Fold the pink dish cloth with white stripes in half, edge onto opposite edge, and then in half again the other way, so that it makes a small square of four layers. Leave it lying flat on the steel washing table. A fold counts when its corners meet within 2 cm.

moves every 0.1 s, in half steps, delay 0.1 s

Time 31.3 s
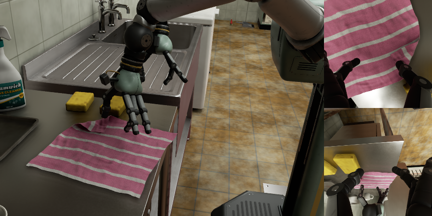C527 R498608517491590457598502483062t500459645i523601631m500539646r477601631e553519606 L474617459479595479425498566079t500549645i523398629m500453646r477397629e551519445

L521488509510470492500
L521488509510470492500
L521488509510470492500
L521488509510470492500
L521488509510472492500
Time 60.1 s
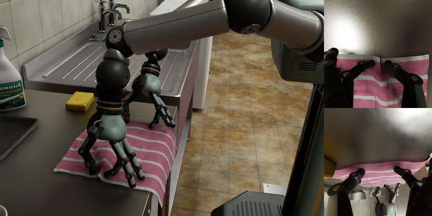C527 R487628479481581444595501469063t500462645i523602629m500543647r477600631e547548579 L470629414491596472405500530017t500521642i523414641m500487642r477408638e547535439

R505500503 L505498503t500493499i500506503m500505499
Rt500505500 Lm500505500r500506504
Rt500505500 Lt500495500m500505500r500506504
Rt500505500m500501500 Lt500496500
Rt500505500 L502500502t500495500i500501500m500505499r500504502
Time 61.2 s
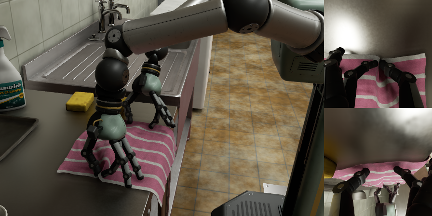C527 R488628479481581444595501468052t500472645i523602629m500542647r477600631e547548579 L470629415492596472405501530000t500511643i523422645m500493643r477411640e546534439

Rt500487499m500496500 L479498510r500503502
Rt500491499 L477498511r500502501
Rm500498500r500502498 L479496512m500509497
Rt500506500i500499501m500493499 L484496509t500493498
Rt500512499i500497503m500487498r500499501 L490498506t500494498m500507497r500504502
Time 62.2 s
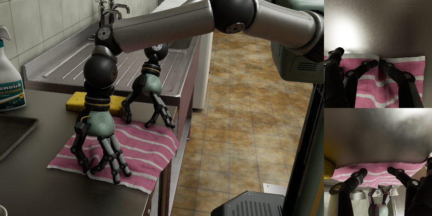C527 R488628479481581444595501469049t500465645i523601630m500532647r477600631e547548579 L463628417492596472405501530000t500511644i523421644m500493645r477414642e541537447

Rt500497500m500504500 Lt500493497i500501501m500509496
Rm500504500r500501499 L502500500t500498499i500497499m500503498
Rt500498500 Lt500514501i500487493m500486502r500493495
Lt500528501i500486492m500471502r500486490
Rm500502500 Lt500530501i500482487m500469502r500488491
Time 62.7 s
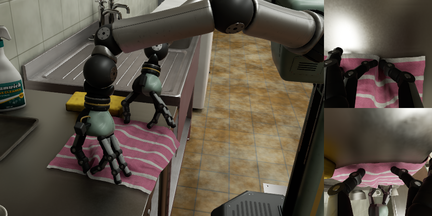C527 R488628479481581444595501468056t500462645i523602629m500536646r477602629e547548579 L463628417492596472405501530003t500512644i523417643m500491644r477413641e541537447

Lt500526500i500486489r500490492
Lt500519499m500485500r500495496
Rt500499500 Lt500507500m500489500
Lt500501500m500491500r500496497
Lt500498500r500496496
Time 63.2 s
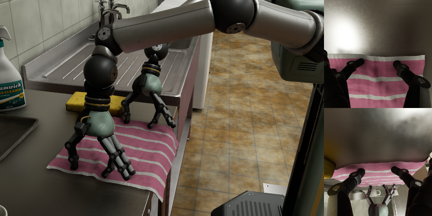C527 R488628479481581444595501469057t500462645i523602629m500537646r477602629e547548579 L463629417491595472405500530067t500544645i523398629m500459646r477402633e541537446

Lt500498500r500496496
Rm500500501 L504498501
Rt500500501 L504496501m500499501r500498498
L502494500m500500501
L502490502m500503500
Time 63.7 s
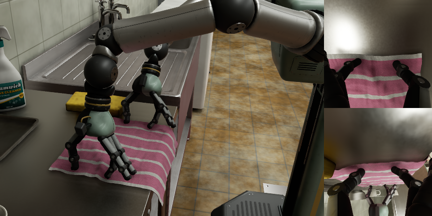C527 R488628479481581444595501469057t500462645i523602629m500537647r477602629e547548579 L463628417491595472405500530069t500542645i523397629m500455647r477402633e541536446

Rm500499500 L502486502m500504500
L503484503m500504500r500497498
Rt500500499 L504482501
Rt500501499 L502480500r500496496
L502480502r500496496
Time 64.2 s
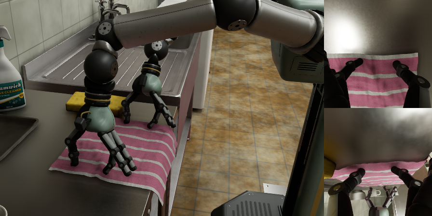C527 R488628479481581444595501469057t500462645i523602629m500537647r477602629e547548579 L463624417491595472405500530065t500542645i523397629m500460647r477401632e542534446

Rm500499500 L503484503r500497497
L504488501
L504492501
Rm500498500 L503492503
hold
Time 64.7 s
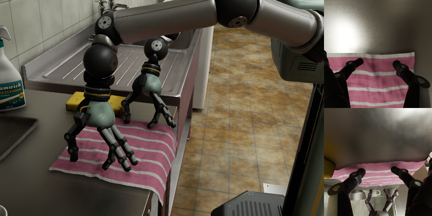C527 R488628479481581444595500469056t500463645i523602629m500537647r477602629e547548579 L463622417491596472405500530065t500542645i523397629m500460647r477398629e542533447

hold
hold
Rt500497500m500501499 L508500500t500501500m500498500
R500504502t500492500m500505499 L523506497
R498504500t500491500m500506499 L536514494498500498500
R500504500t500491500m500506500 L545520492499500496500t500501500
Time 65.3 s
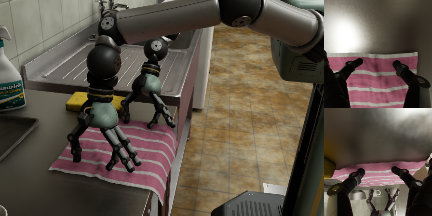C527 R487628479481581444595501469062t500459645i523602629m500539646r477602629e547548579 L467624416492595471405501530067t500543645i523397629m500458647r477398629e545532443

Rt500493500m500505500 L541524493
R502506500m500505501 L525528491
L510528492
R504506501t500498501 L503520495
Rt500500501 L503516497500502498500
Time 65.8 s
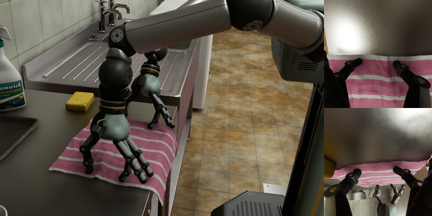C527 R487628479481581444595501468071t500453645i523602629m500541646r477602629e547549578 L472629414493595471405502530068t500543645i523397629m500458646r477398629e547533439

R502508498t500499500m500504501 L502512498
R500510498t500504500i500500501m500495501r500499501 L502510498
Rt500509500i500498502m500488500r500497503 Lt500501501
Rt500514499i500494505m500480498r500494505 Lm500500501
Ri500494505m500482498r500494505
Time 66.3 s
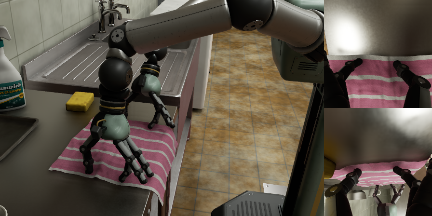C527 R487628478481581444595501469060t500456645i523601631m500535646r477600631e547549578 L472629414493596471405502531068t500543645i523397629m500458646r477398629e547533439

Rt500511499i500494505m500488498r500494505
Rt500501501i500502498m500511502r500505496
Rt500495501i500503498m500517502
Rt500494501m500516502 Lt500502500
R504510499t500493501m500513501
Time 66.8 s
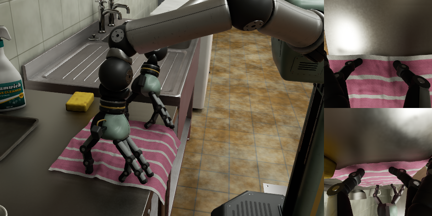C527 R487628478480581444595501468056t500460645i523603629m500534646r477602630e547549578 L473629414493596472405502531068t500543645i523397629m500458646r477398629e548533439

R502510498500500500500m500512501 L502510500m500500501
Rt500494500i500499501m500512501 L502508500
R504510501t500495500m500511501
Rm500512501
Rm500512501
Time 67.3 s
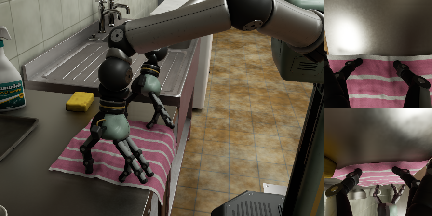C527 R487628478480580444595501468066t500455645i523603629m500538646r477602629e547549578 L473629414493596471405502531068t500543645i523397629m500458647r477398629e547533439

Rm500512501
R504508499502500500500t500499499m500511501
Rt500500499
R506510499502500500500t500501499m500510501 L502508500500500500500
Rt500502500
Rm500504501 Lt500500501m500501500
R509508498t500505501m500496501 L504508499t500495500m500505500
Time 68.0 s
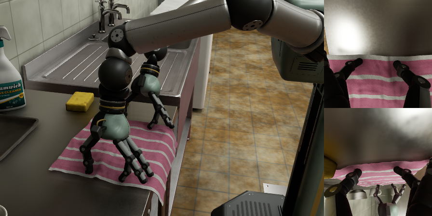C527 R487628479480580444595501468069t500455645i523602629m500542646r477602629e547549578 L473629414493595471405502531068t500543645i523397629m500458647r477398629e547533439

R513508497502498500500t500505501m500495501 L507508497
R513510497t500505500 L509508498
R511510498t500505500m500498500 L509508498m500507500
R509510498t500505500 Lt500482497i500504504m500527494r500504503
Rt500511499i500498501m500484498r500498502 L506508499t500470493i500506505m500542486r500506505
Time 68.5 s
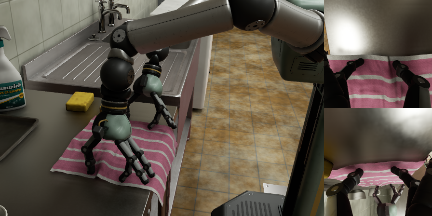C527 R488628478480581444595501468060t500458645i523602629m500536646r477602629e547548578 L473629414493596471405502531055t500540645i523398629m500467646r477398630e549533438

Rt500522496i500495504m500469492r500495504 Lt500469492i500506505m500538486r500506505
Rt500524495i500494505m500467490r500494505 Lt500507502i500497498m500481505r500497498
Rt500501500i500503498m500512502r500502498 Lt500521505m500467510r500495496
Rt500497502m500520506 L506498499t500515507m500480509
R510506500t500492503i500504497 L515504495t500514505m500493502
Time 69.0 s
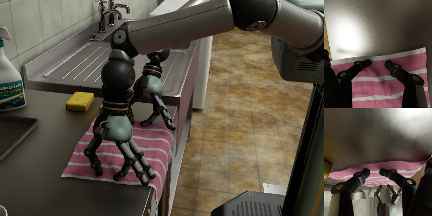C527 R489628477480581444595502469033t500472643i523602630m500523644r477601631e547548578 L474629414493596471405502531040t500529644i523398630m500472646r477398630e549533437

R513508499500502500500t500493503i500501499m500509502 L523506491t500512503m500496501
R515508497t500494502m500507502 L529508490m500496500
R513510497t500495502m500507502 L527510490
R509510498m500507502 L518508494t500500499m500503499
Rm500508502 L511508496t500485497i500503502m500516496r500503502
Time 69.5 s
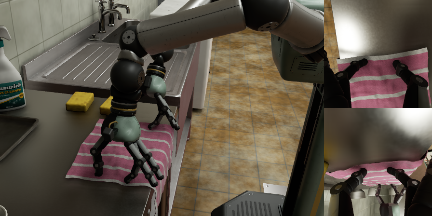C527 R491628477479580444595503468044t500466646i523603629m500528646r477603629e547547579 L479629412491596472405501531056t500544646i523398629m500470646r477398629e554532432

Rm500508502 Lt500470493i500506505m500532489r500506505
Rt500499500m500509502 Lt500460487i500506505m500543478r500506505
Rm500509502 Lt500498500i500497498m500485504r500497498
Rt500499500m500510502
Rt500499500 Lt500519506
